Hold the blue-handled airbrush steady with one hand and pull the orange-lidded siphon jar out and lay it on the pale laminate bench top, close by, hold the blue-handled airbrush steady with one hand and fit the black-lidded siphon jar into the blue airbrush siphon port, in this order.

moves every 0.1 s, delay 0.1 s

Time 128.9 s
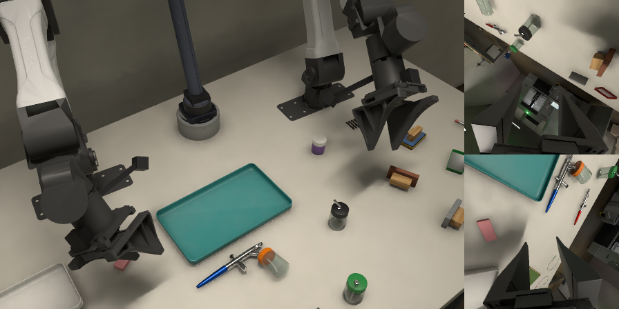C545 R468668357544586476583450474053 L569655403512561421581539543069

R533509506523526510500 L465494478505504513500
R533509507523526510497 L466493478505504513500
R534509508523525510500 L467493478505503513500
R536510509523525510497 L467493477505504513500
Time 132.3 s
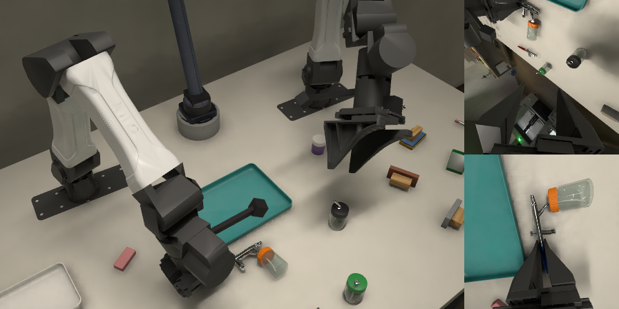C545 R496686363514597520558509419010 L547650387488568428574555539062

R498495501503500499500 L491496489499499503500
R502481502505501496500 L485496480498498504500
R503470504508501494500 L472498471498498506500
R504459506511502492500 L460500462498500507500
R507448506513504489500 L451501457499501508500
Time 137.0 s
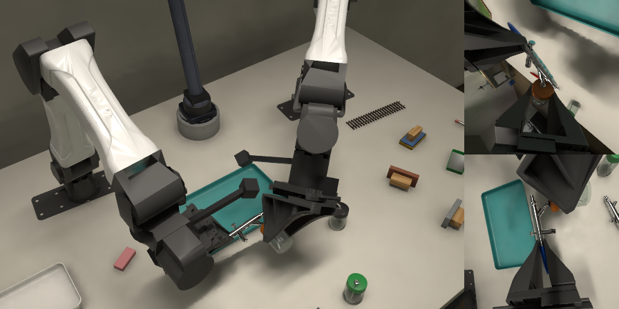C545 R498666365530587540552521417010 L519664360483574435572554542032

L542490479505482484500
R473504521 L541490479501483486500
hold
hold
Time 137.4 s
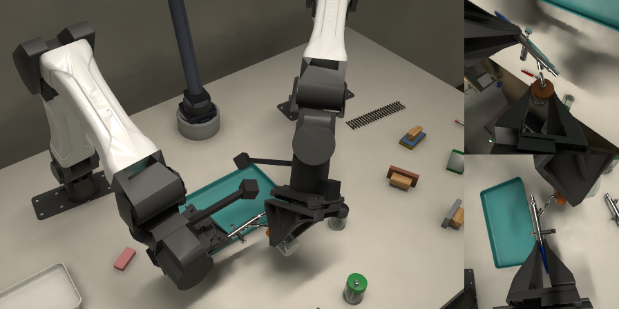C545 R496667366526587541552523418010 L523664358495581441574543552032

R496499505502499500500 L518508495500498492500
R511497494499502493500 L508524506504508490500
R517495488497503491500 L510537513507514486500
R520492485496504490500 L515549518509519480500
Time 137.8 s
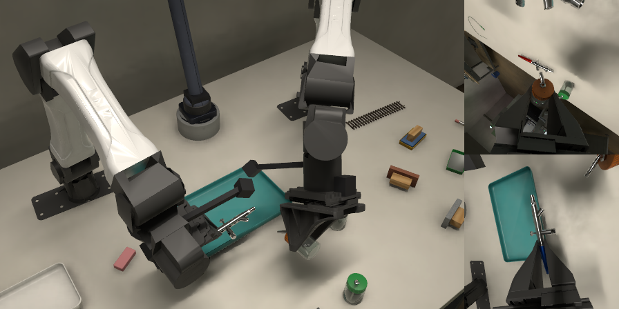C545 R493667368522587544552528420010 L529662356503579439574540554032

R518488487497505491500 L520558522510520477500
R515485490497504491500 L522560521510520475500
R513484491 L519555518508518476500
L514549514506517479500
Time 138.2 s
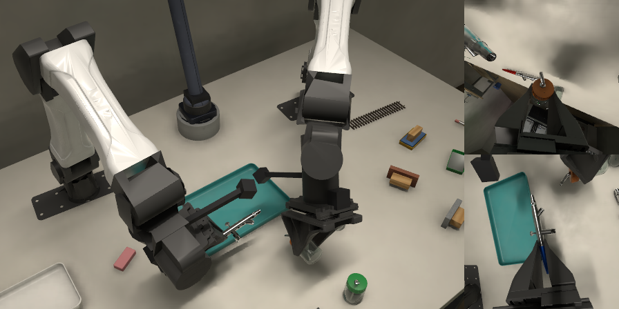C545 R496667366526587542552524418010 L532674362507583445586523545032

R510484493498503493500 L509543509504514482500
R509484494 L503539507503511486500
R509484494 L500535504502508490500
L499530503502506492522
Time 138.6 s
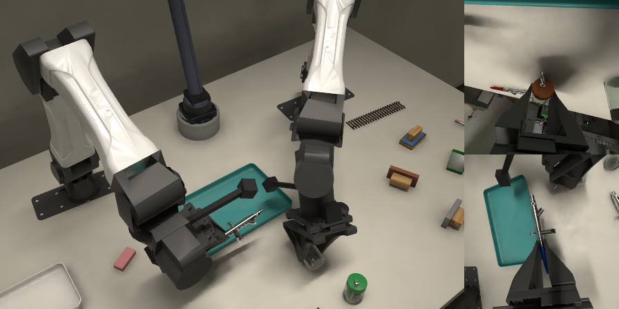C545 R497667366528587541552523418010 L535684366512585448593508535032

L500523501
hold
hold
L505522505504500497500
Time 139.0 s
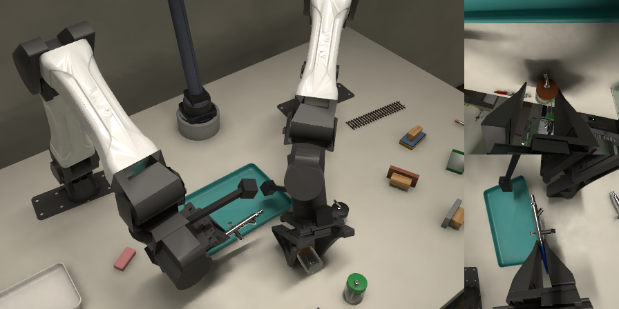C545 R497666366528587541551523417010 L533685365513583446595506532054

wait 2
L505500512506493501500
L505480517508487505504
L503463520510482509500
L500448522511478513505
L502441518509475515500
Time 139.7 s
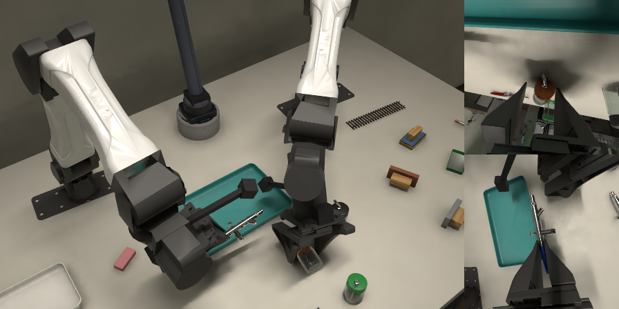C545 R497666366528587541551523417010 L534684367514587452592506538054

L505442517508473517506
L509451522509472517500
L512464527511471517500
L513474530513471516500
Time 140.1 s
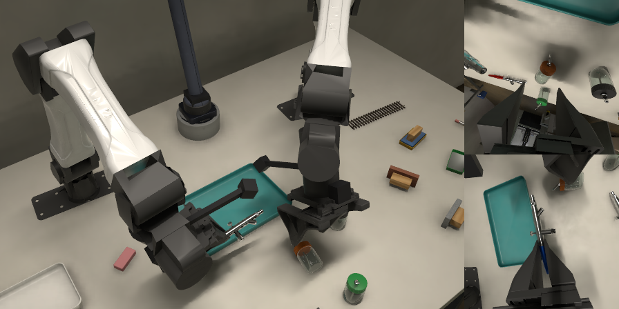C545 R497666366528587541551523417010 L535671369513590459582514556060

L511477530514471516500
L510476526512471516500
L510473522511471516503
L510474519510471516500
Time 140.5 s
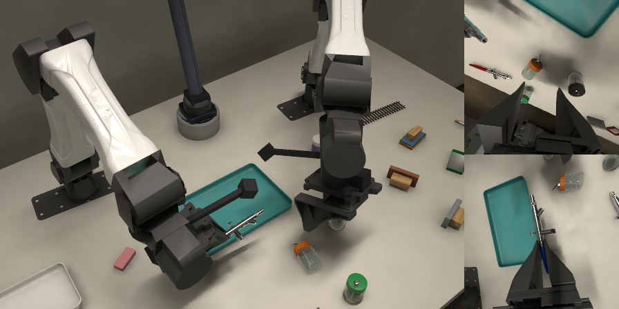C545 R497666366528587541551523417010 L539668376510596473565514575060

L511477520510471516500
L511483522511471516500
L510489525512472516500
L510492526512472516500
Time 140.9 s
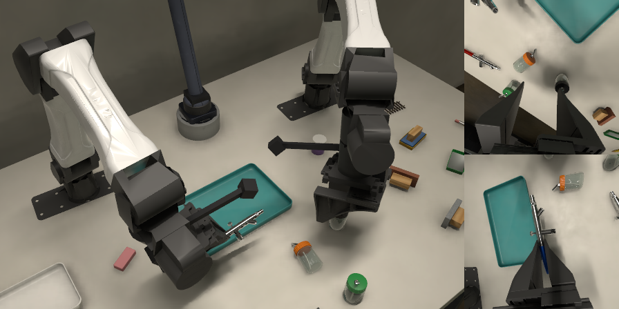C545 R497666366528587541551523417010 L543666380504599484544513589063

L509494525512472516503
L509497525512472516500
L509500525512474515500
L509501521510477513500
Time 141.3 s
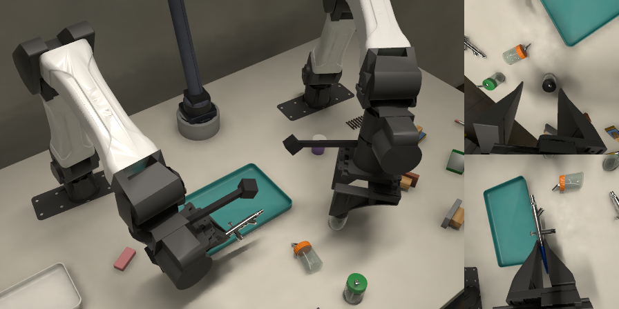C545 R497666366528587541551523417010 L547666385495600494522507597066

L507499517508482510500
L504497512505487508500
L501494508502491505500
L499493506
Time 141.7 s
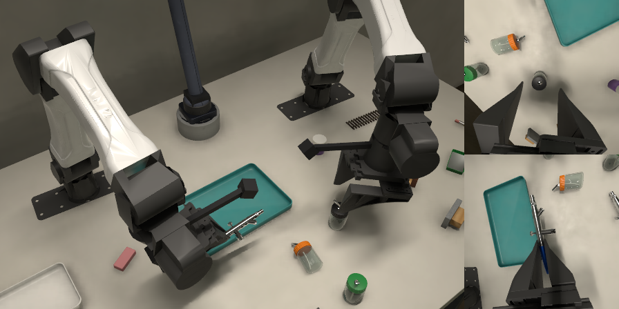C545 R497666366528587541551523417010 L549668389488599501507500600066

hold
hold
hold
L502506495498500502496
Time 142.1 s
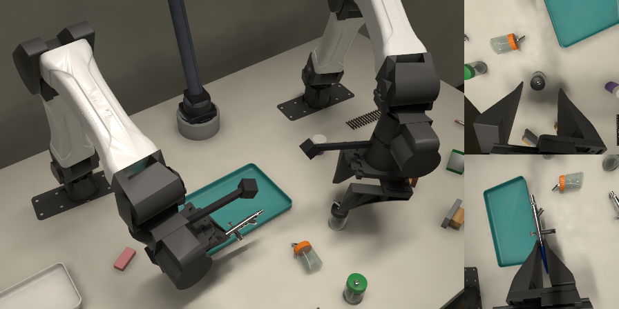C545 R497666366528587541551523417010 L549668390487599501504499600066

L504518489497503503490
L505530490499503503500
L505542495501504503493
L501549500504503503500
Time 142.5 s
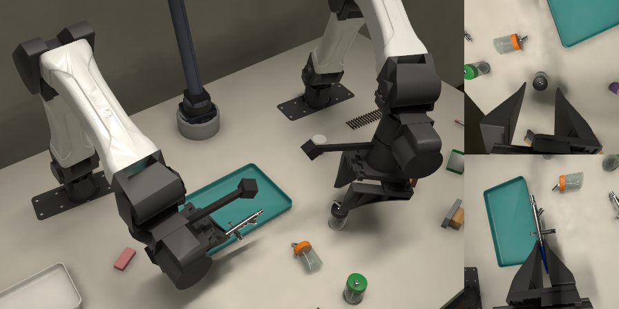C545 R497666366528587541551523417010 L550669388486599499505502600049

L495549506505502503497
L492540506504501503500
L492529504
L493520501501500502500
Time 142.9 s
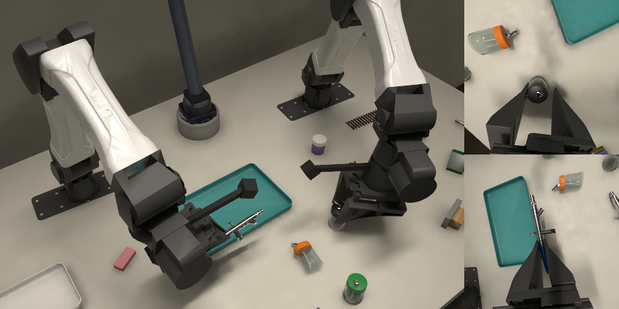C545 R497666365528587541551523417010 L550680390485599504507497600046

hold
hold
L495510500502500502460
L495510501502500502460
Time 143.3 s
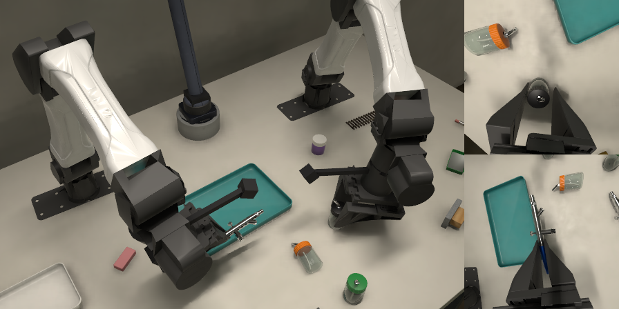C545 R497666365528587541551523417010 L549682389485599503507498600046

L495509502502500502463
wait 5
L497500497496498499500
L499491492489496497500
L497483488481494495500
L495475483474492494500
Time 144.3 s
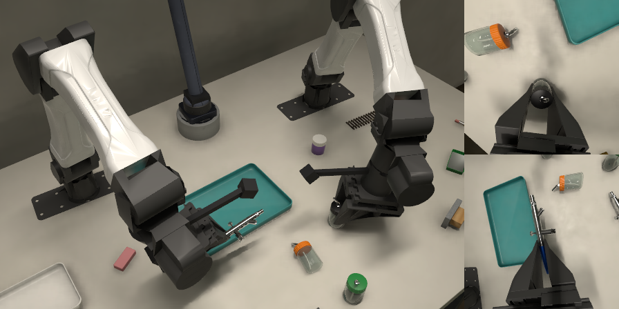C545 R497666365528587541551523417010 L549682389485599502507499600032

L492470476469492492500
L489468467466491492500
L487471461465490492500
L487477459465490493500
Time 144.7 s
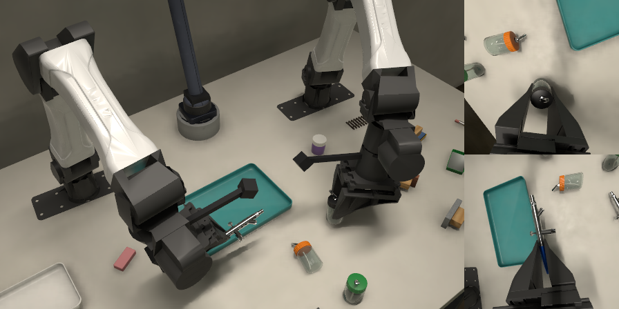C545 R497666365528587541551523417010 L547677388489598484502517599032

L486479459465489493500
L487478458464489493500
L488475456463488493500
L489471454462488493500
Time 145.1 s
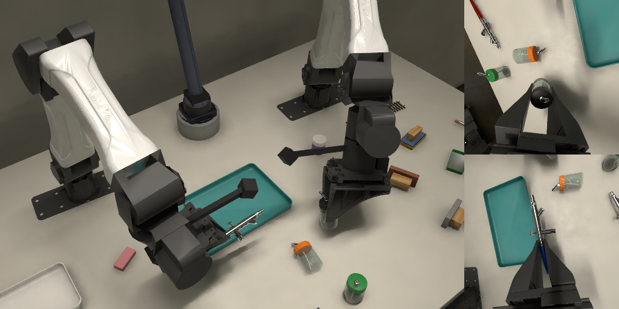C545 R497666365528587541551523417010 L543675381496592460498540592032

L489470454461488494500
L489468455461488494500
L488467456461488494500
L487464457460488494500
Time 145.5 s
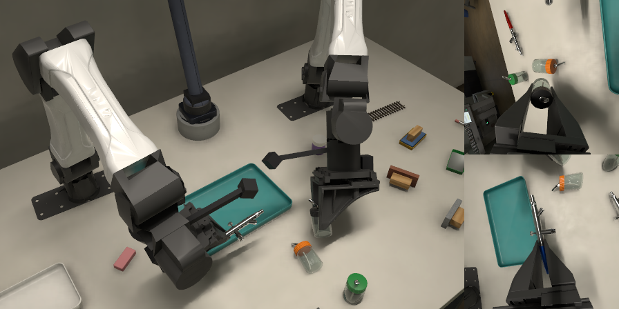C545 R497666365528587541551523417010 L539673374504579439495562579032

L487461458460487495500
L488461459460487495500
L489465461461487495500
L490472463463487495500
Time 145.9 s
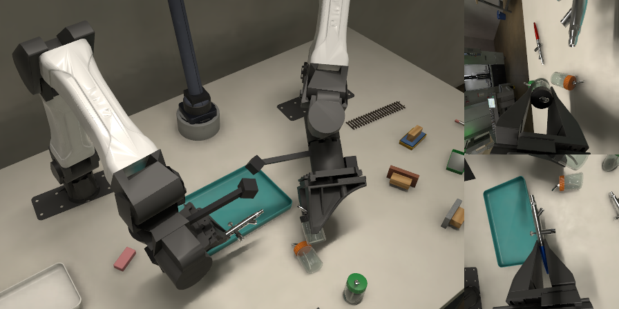C545 R497666365528587541551523417010 L534667365513558420494581558032

L490476467464487495500
L489476472464487495500
L488479481464487492500
L488483491465487490500
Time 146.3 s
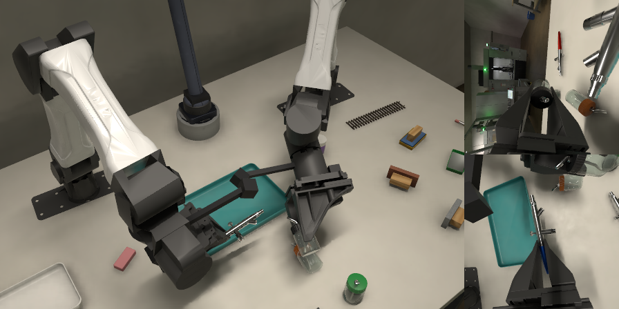C545 R497666365528587541551523417010 L530664357522535409494594535032

L488490501471489491500
L489495507478491492500
L494493508
L498489506
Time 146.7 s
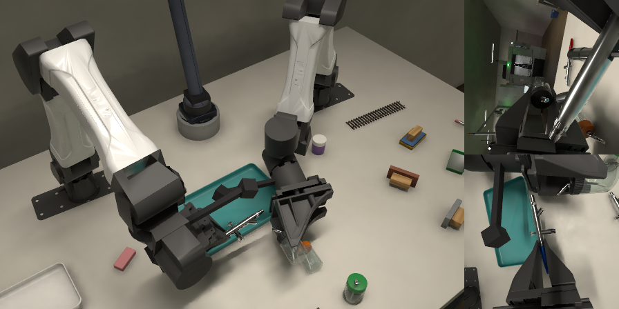C545 R497666365528587541551523417010 L525665355529513405500599514032

hold
hold
hold
hold
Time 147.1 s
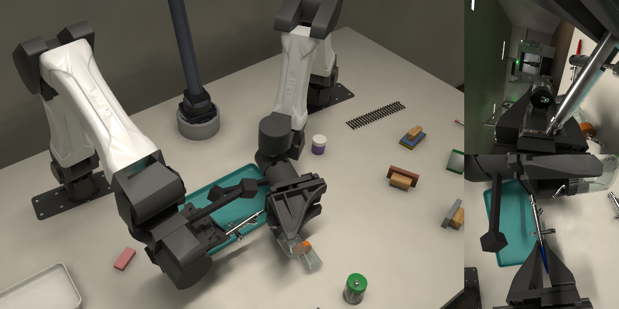C545 R497666365528587541551523417010 L524662355533504406501600504032

R504491498499501497500 L497502503500499497500
R502495500500500498500 L493501504501499495500
R501496500500500499500 L491501505502498494500
L489502506502498492500
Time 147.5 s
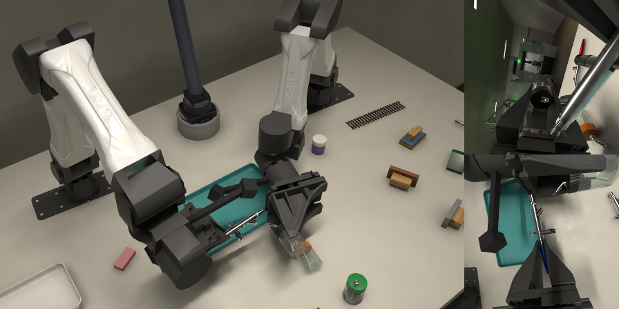C545 R497666365528587541551523417010 L524661356534502406502600503032

L490502507503497491500
L492502507503497491500
R502496500 L495502506
hold
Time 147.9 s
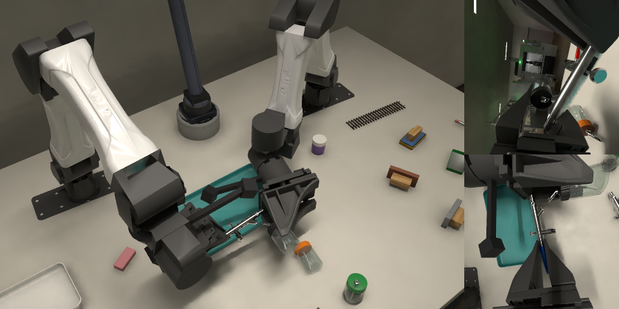C545 R497666365528587541551523417010 L521662357535502406508600505032

hold
hold
hold
hold
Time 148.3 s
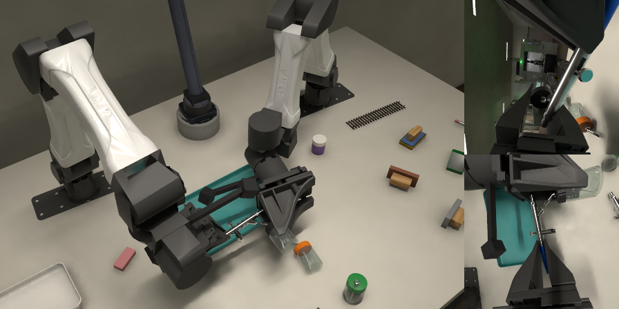C545 R497666366528587541552523417010 L521662358536502407511599507032

R500496502501500499500 L497499502
R499496504502500500500 L495498503500500498500
R498496505503500501500 L494498504
R498496506 L493498504
R498496505503500501500 L494498503500500498500
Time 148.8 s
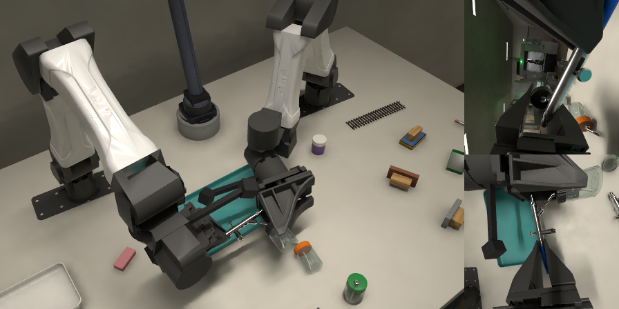C545 R497666366528587542552523418010 L521662358536502407512599507032

hold
L498498502
hold
hold
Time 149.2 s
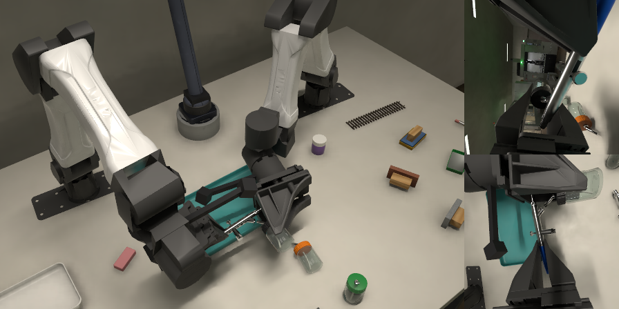C545 R496666367526586543551525418010 L519662358536502407513599508032

hold
R501497501500499499500 L498497503499499500500
R501497501500498498500 L497497504498498501500
L496497505
R502496501500498497500 L496497505498497501500
R504495502501500497500 L496497505498497502500
R506493502503502497500 L498496504497498504500
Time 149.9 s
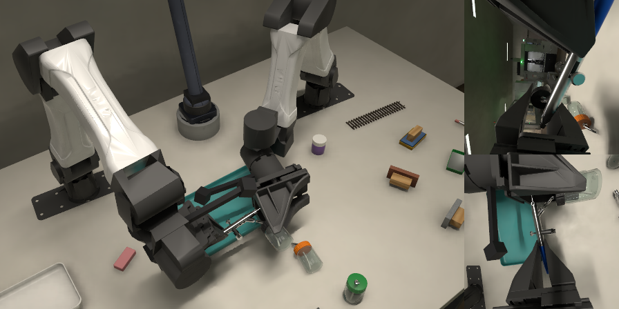C545 R496666367526586543552525418010 L519662359537502407513599508032

R507492502504503497500 L498496503
R509491502504504496500 L498496502497499505500
R512490499503505495500 L494498503498501504500
R515489497502505493500 L489500504499503503500
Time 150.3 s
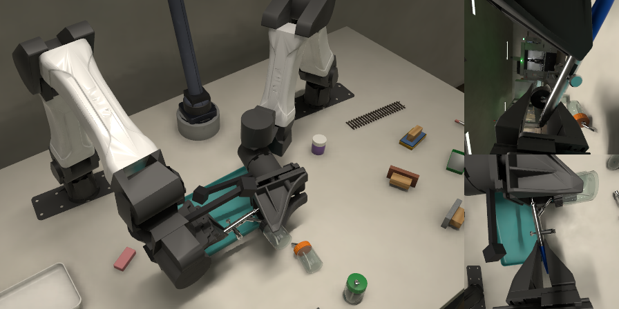C545 R496666367527586544552526418010 L519662360538502407512599507032

R518488494501505491500 L483503505500506502500
R520487492500505490500 L479506506501508501500
R520487492500505489500 L478506506
R520487492
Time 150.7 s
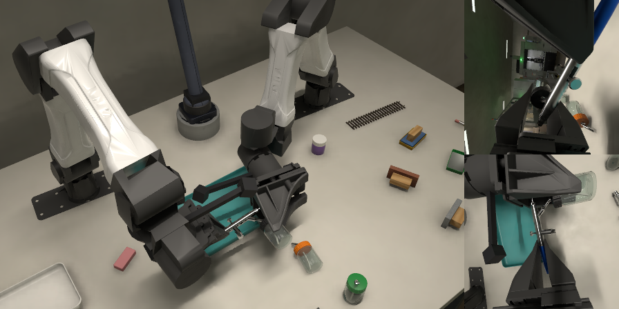C545 R497665367528585544550526418010 L518662360537502407511599507032

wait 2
R527483486497506486500 L469512508505512499500
R533478480496507482500 L458517511509516498500
R540473475494508478500 L448522514512520496500
R546468469492508474500 L438527518516524495500
R553463464490509470500 L428531521519528493500
R560459459488510467500 L418534524520532493500
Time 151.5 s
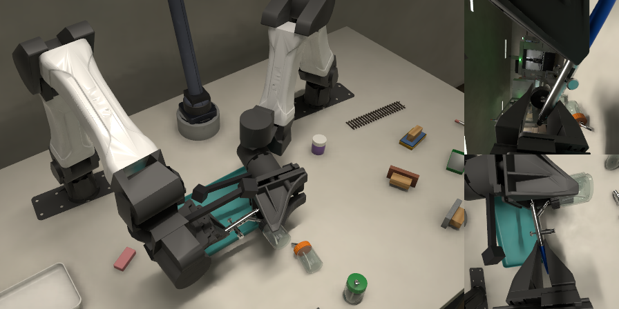C545 R497665367529585544550526417010 L517662360537504407510599508032

R565455455487510464500 L411536526517536495500
R569452453487511462500 L407535527512540497500
R569451452487511461500 L406533525508541499500
R567452453487511462500 L409530524504540499500
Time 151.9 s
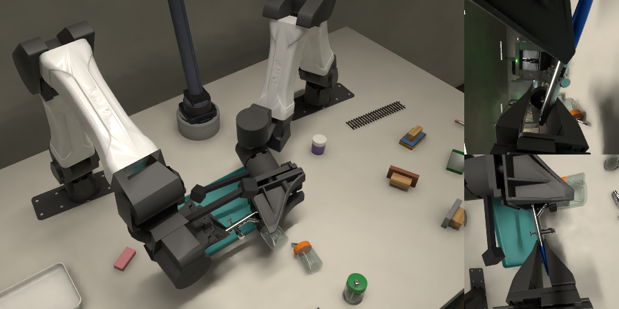C545 R498665367529585544550526417010 L516664361536509407512598514032

R558459459489509467500 L423525520502534500500
R548467467491507474500 L440519517500527500500
R536475476493505480500 L456511513500520500500
R525483484496503486500 L472504508500513500500
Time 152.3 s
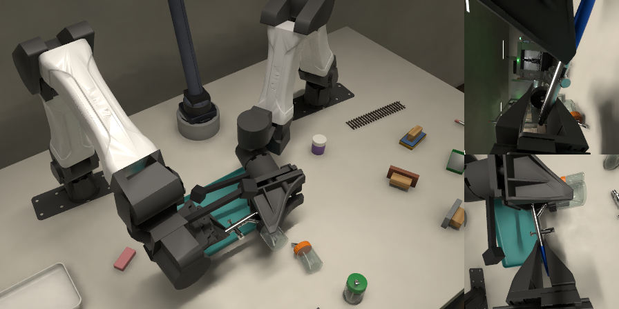C545 R498665366529585544549526417010 L516664361535506407510599510032

R513492491498501493500 L488498502499506500500
R502499498500499499500 L502492497498500500500
R495501503501498502500 L511489496496496501500
R492502506502497504500 L516487496496494501500
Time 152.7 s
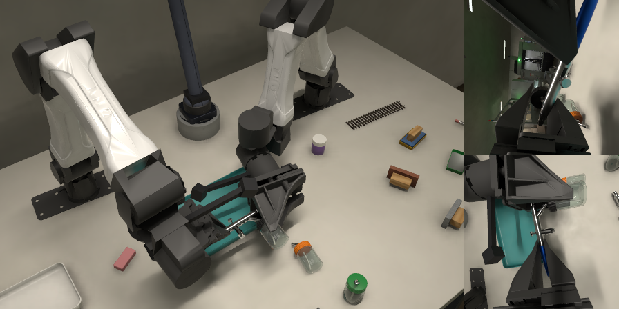C545 R497665367529585544550526417010 L517664361536504407509599508032

R496500504501498502500 L510489497496497501500
R501498501500499500500 L502492499497500501500
R502497499499500499500 L498493499
L498494499498502501500
hold
hold
R502497499 L498493499498501501524
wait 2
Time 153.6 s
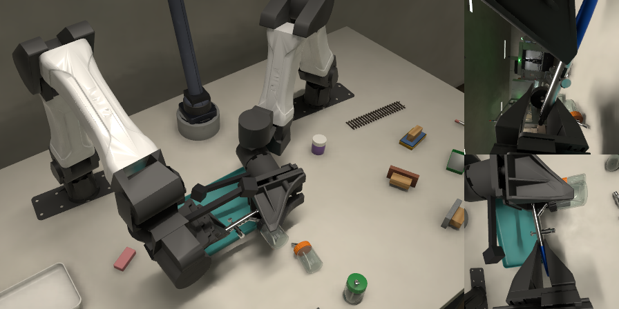C545 R497665367528585545550527418010 L518664361537504407509599508036

hold
L499493500
L501492508497498502500
L501491517496496503500
L494493528497496503500
L487494539498497502500
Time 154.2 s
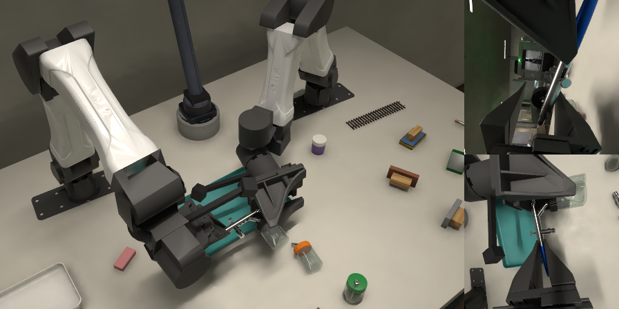C545 R497665367528585545550527418010 L518664361537504407509599508056

L487491546501499500500
L495484550503500499500
L510472554502499499500
L523464556
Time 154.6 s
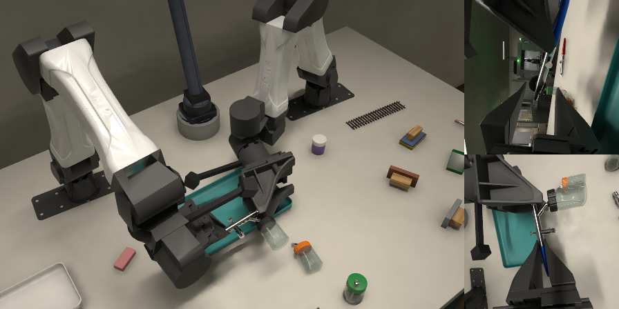C545 R497665367528585545550527418010 L514665372537506407511599510056

L526463552500497500500
L524468543499497501500
L517480530
hold
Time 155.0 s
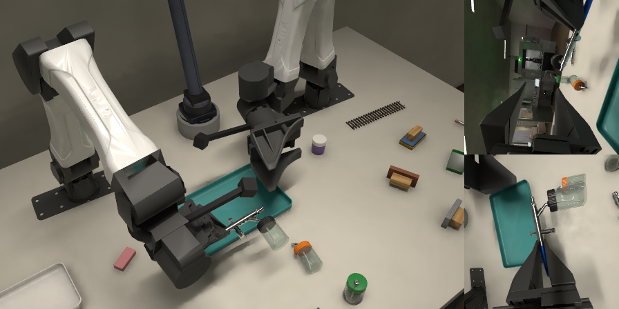C545 R497665367528585545550527418010 L519653385537504407509599508056

hold
hold
R504510492493497498500
R505523487487495498500 L502504505
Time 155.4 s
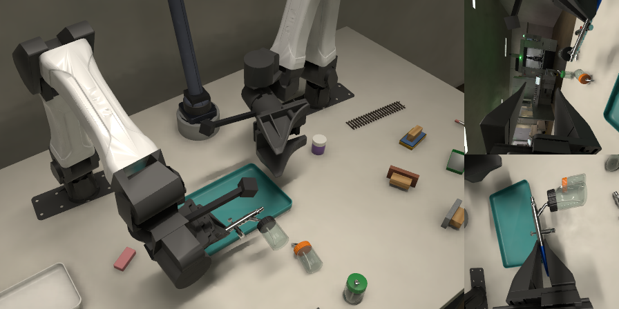C545 R497665367528585545550527418010 L521650389538504408509599508056

R506537482482493498500
R506548481479491499500 L502502504501500500500
R505553485480491500500
R504552488483491501500 L501501504
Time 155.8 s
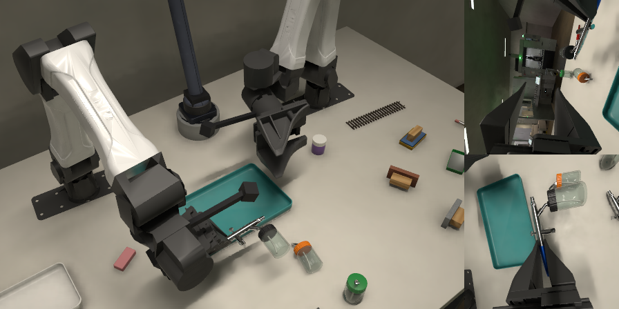C545 R497670365528588537552519417010 L521651389538505408509599509056

R504546492 L501501504
R503539495
R503530497494496500500
R503523499496497500518
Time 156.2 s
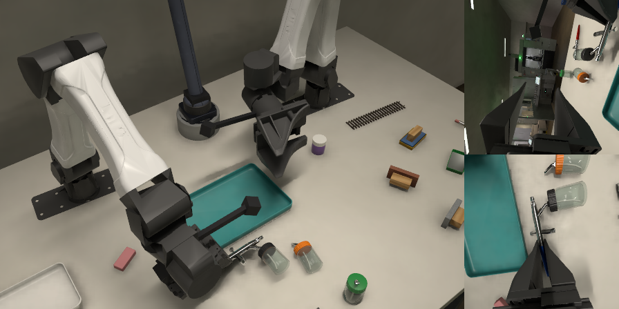C545 R497681363524593529557511418010 L521651389538505408509599509056

hold
hold
hold
R498510504
